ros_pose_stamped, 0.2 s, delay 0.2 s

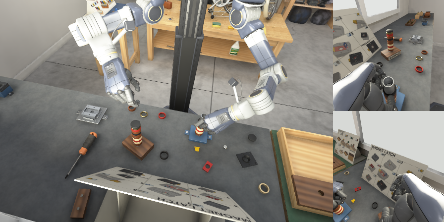R 543 -201 283, -7 51 -86, 99 13 0, 26, tips 16 19 107, 16 75 108, 6 43 74, -10 41 66, -21 39 59. L 482 39 99, -42 -30 -86, -58 82 0, 23, tips 17 -20 106, 17 -71 108, 6 -44 68, -10 -41 60, -22 -41 54. Base. Camera 953 -118 703, -65 1 -76, -4 100 5
right_pose: {position: {x: 0.5435, y: -0.2007, z: 0.2831}, orientation: {x: -0.636, y: -0.724, z: -0.176, w: 0.200}}
right_gripper: {position: 0.0258}
right_thumb: {thumb_x: 0.0162, thumb_y: 0.0185, thumb_z: 0.1069}
right_index: {index_x: 0.0163, index_y: 0.0753, index_z: 0.1080}
right_middle: {middle_x: 0.0062, middle_y: 0.0435, middle_z: 0.0738}
right_ring: {ring_x: -0.0100, ring_y: 0.0406, ring_z: 0.0655}
right_little: {little_x: -0.0211, little_y: 0.0387, little_z: 0.0592}
left_pose: {position: {x: 0.4820, y: 0.0387, z: 0.0992}, orientation: {x: 0.292, y: -0.918, z: 0.080, w: 0.257}}
left_gripper: {position: 0.0228}
left_thumb: {thumb_x: 0.0167, thumb_y: -0.0198, thumb_z: 0.1062}
left_index: {index_x: 0.0170, index_y: -0.0707, index_z: 0.1084}
left_middle: {middle_x: 0.0063, middle_y: -0.0444, middle_z: 0.0678}
left_ring: {ring_x: -0.0097, ring_y: -0.0411, ring_z: 0.0598}
left_little: {little_x: -0.0217, little_y: -0.0408, little_z: 0.0544}
base: {forward: 0.0000, left: 0.0000, turn_left: 0.000}

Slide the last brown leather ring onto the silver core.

right_pose: {position: {x: 0.5434, y: -0.2005, z: 0.2830}, orientation: {x: -0.636, y: -0.724, z: -0.177, w: 0.201}}
right_gripper: {position: 0.0259}
right_thumb: {thumb_x: 0.0167, thumb_y: 0.0189, thumb_z: 0.1070}
right_middle: {middle_x: 0.0062, middle_y: 0.0435, middle_z: 0.0739}
right_ring: {ring_x: -0.0100, ring_y: 0.0406, ring_z: 0.0657}
right_little: {little_x: -0.0211, little_y: 0.0388, little_z: 0.0588}
left_pose: {position: {x: 0.4850, y: 0.0402, z: 0.1089}, orientation: {x: 0.292, y: -0.918, z: 0.080, w: 0.257}}
left_gripper: {position: 0.0258}
left_thumb: {thumb_x: 0.0166, thumb_y: -0.0184, thumb_z: 0.1062}
left_index: {index_x: 0.0160, index_y: -0.0751, index_z: 0.1073}
left_middle: {middle_x: 0.0063, middle_y: -0.0433, middle_z: 0.0732}
left_ring: {ring_x: -0.0096, ring_y: -0.0398, ring_z: 0.0645}
left_little: {little_x: -0.0219, little_y: -0.0407, little_z: 0.0579}
base: {forward: -0.0001, left: 0.0000, turn_left: 0.000}
